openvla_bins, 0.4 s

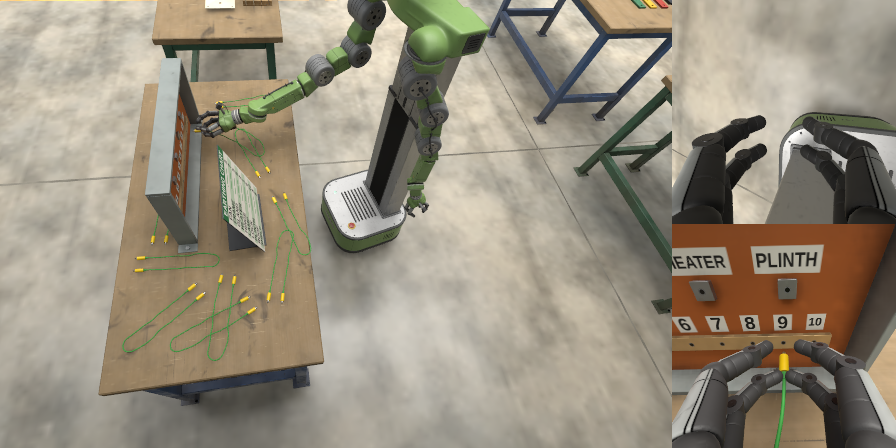R -567 -408 1522, -97 23 12, -15 -87 47, 22, tips 18 -19 146, 18 19 147, -18 8 144, -18 -9 144. L 436 -72 1951, 22 48 85, -90 43 -1, 40, tips 18 28 147, 18 -28 147, -18 -28 147, -18 28 147. Base. Camera 2112, 8 -49 -87

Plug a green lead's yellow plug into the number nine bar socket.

111 130 125 128 128 128 45 128 128 128 128 128 128 128 128 128 128 128 128 128 128 128 128 128 128 82 128 128 128 128 128 128 128 128 128 128 128 128 128 128 128
